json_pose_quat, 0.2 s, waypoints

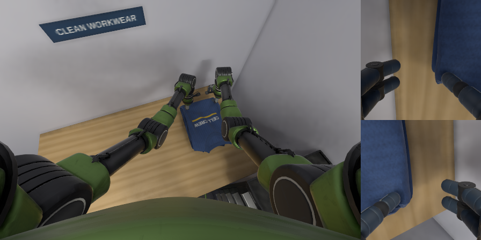R 716 -219 128, 44 13 -89, 85 24 46, 50, tips 0 -34 146, 12 33 147, -12 33 147. L 663 -26 129, 44 13 -89, -85 -24 -46, 50, tips 0 34 146, 12 -33 146, -12 -33 147. Base. Head 0 62. Camera 100 -1 922, 47 0 -89, 0 -100 0
{"right": {"position": [0.716, -0.219, 0.128], "rotation": [0.143, 0.585, 0.776, 0.191], "gripper": 0.050, "thumb": [0.000, -0.034, 0.146], "index": [0.012, 0.033, 0.147], "middle": [-0.012, 0.033, 0.147]}, "left": {"position": [0.663, -0.026, 0.129], "rotation": [0.190, -0.775, 0.585, -0.143], "gripper": 0.050, "thumb": [0.000, 0.034, 0.146], "index": [0.012, -0.033, 0.146], "middle": [-0.012, -0.033, 0.147]}, "base": [0.000, 0.000, 0.000], "head": [0.000, 1.083]}

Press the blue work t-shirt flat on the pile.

{"right": {"position": [0.717, -0.219, 0.121], "rotation": [0.147, 0.583, 0.775, 0.193]}, "left": {"position": [0.663, -0.026, 0.122], "rotation": [0.190, -0.775, 0.585, -0.144], "gripper": 0.051}, "head": [-0.001, 1.083]}
